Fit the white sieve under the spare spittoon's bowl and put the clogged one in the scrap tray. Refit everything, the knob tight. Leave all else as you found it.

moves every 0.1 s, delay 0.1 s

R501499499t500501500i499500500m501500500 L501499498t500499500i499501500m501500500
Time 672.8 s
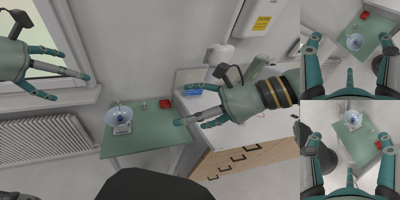C539 R531555304438567540568520571142t500418647i571541647m429541647e618563286 L434535322529566569595489470142t500582647i571459647m429459647e361526251

R504501500500501499500t500509500i492496500m508496500 Lt500491500i492505500m508505500
R508503502499503498500t500512500i490494500m510494500 Lt500488500i490506500m510506500
R518508506498506495500t500511500i491494500m509494500 Lt500489500i490505500m510506500
R528514511496509491500t500508499i491495499m509495499 L500498499t500492500i490505500m509505500
R538520516495512488500t500506500i491495500m509495500 Lt500494500i490505500m510506500
R545524519495515486500t500505500i491495500m509495500 Lt500495500i491506500m510506500
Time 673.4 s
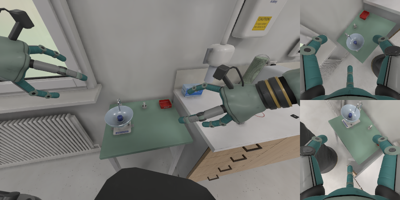C539 R536558307444571542573518566119t500432647i558534647m442534647e622562283 L434535322530567569595489470119t500568647i558466647m441466647e361526251

R548526521496517485500t500506500i490494500m510494500 Lt500495500i491506500m510505500
R549527521496518485500t500507500i490494500m510494500 Lt500493500i490506500m510506500
R549527521497519485500t500508500i490494500m510494500 Lt500492500i490506500m510506500
R549527521498519485500t500508500i490494500m510494500 Lt500491500i490506500m510506500
R549527521500519485500t500508500i490494500m510494500e510496485 Lt500492500i490506500m510506500
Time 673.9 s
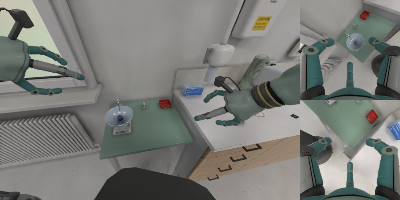C539 R557570316472584547589505545090t500442647i544525647m456525647e630558272 L434534322530567569595489470089t500558647i544475647m457475647e361526251

R549527521501519485500t500508500i490494500m510494500e509498487 Lt500492500i489506500m510506500
R547526520502518485500t500508500i489494500m511494500e507500490 Lt500492500i489506500m511506500
R544524519502517486500t500511500i495497500m505497500e506500492 Lt500489500i490505500m509505500
R536520515502514489500t500512500i495497500m505497500e503504494 Lt500488500i495503500m505503500
R526514511502510492500t500512500e503503496 Lt500487500i497502500m503502500
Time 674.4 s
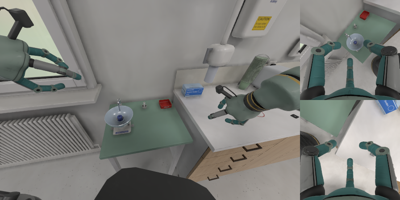C539 R579582326504586551597484519059t500456647i530517647m471517647e634556265 L434534322530567569595489470057t500544647i528484647m472484647e361526251

R515508505502506495500t500504499i492495498m508495498e500503499 Lt500497499i497502499m503502499
R507502502t500515495i479488491m521488491e499501501 Lt500490497i485508494m515509494
Rt500505499i496498498m504498498e501501500 Lt500495500i499500500m501500500
R500499499t500500501i507504502m493504502 Lt500490498i491505497m509505497
Lt500500501i507496502m493496502
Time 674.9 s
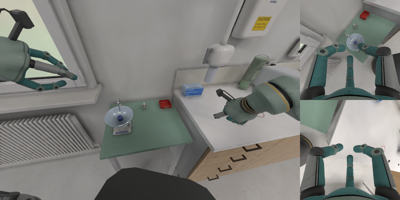C538 R586586329516584551597476509025t500473644i515509642m485509642e634558264 L434535322530567569595489470031t500529645i518489644m482490644e361526251

Lt500501501
Li507496502m493496502
L501499498
R500498498 L501498497
hold
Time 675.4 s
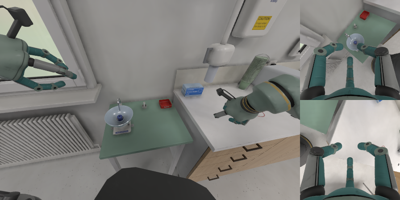C539 R586585329516584552597476509046t500468646i527515646m473515646e634557264 L434534322529567569595489470041t500529647i524486646m475486646e361526251

hold
hold
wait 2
L499500499500500499500
L498501501500499498500
L496503503499498496500
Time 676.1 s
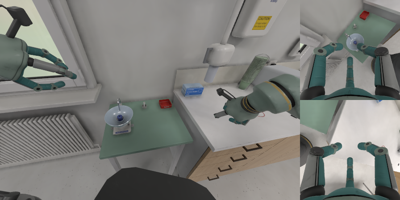C539 R586585329516584552597476509047t500468646i527515646m473515646e634557264 L434534322530567569595489470041t500529647i525485646m475486646e361526251

L495504505499498494500e496511503
L494506507498497493500
L494508509498497491500
L494511511497497490500e495524511
L495514513497497488500e496528512
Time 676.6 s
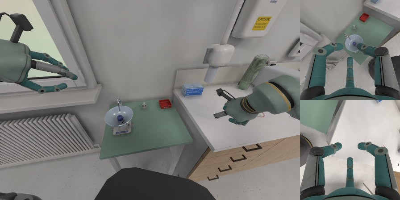C538 R586586329516584552597476509047t500468646i527515646m473515646e634557264 L432537325533565568594480473041t500529647i525485646m475486646e359532253

L497515516496497488500e496528514
L501518518495497487500e497531519
L505520519494498486500e499532523
L510522521494499486500e502534526
L515523522494500486500e505535529
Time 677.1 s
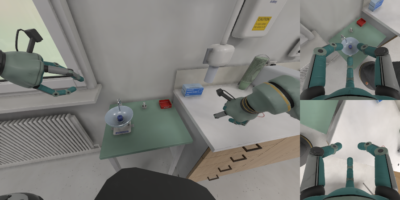C539 R586586329516584552597476509047t500468646i527515646m473515646e634557264 L432544332543562565590461479041t500529647i525485646m475486646e358546260

L522524523493501487500
L529525523492502488500e512531541
L537523523492504489500e517527545
L544522522493505491500e521523547
L552521520493506493500e525521551
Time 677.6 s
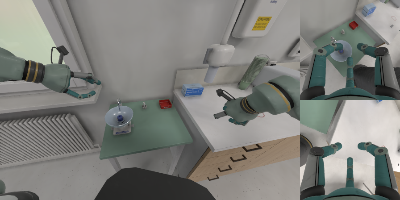C539 R586586329516584552597476509047t500468646i527515646m473515646e635557264 L442555342556560557580442483041t500529647i525485646m475486646e362560275

L558520517493507495500e530515553
L563519513493507498500e533507553
L566517510494508500500e536502552
L567515506496508502500e541495551
L567515502497509504500e543490548
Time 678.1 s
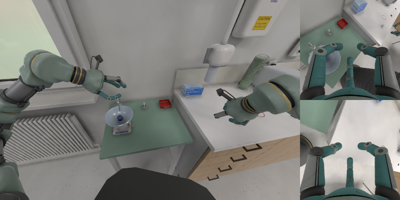C539 R586586329516584552597476509047t500468646i527515646m473515646e634557264 L467564350565561544573435482041t500529647i525485646m475486646e375565298

R500499498 L566515498498508506500e544481544
L563515496500508508500e546476541
L558514494501507510500e546473536
L553515492503506512500e547470532
L547514492504505513500e546467527
